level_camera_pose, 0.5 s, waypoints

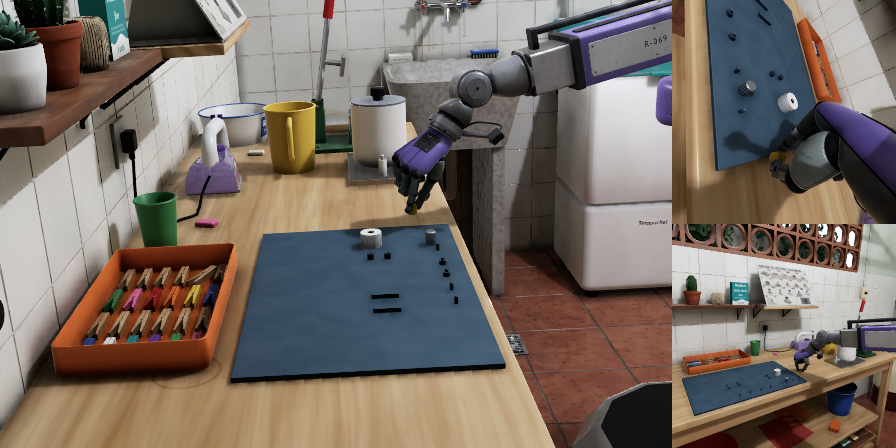R 116 465 1473, -20 96 21, -72 0 -69, 0, tips 15 36 122, 16 62 122, 7 32 71, -8 28 65, -16 31 57. Base. Camera 513, -2 32 95, 100 6 0
R529616618480596521428500431000t500500500i500500500m500500500r500500500l500500500 B500500500

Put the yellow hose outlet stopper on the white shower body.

R523609669488596527410501456000t502513495i501488497r500500499l501500501
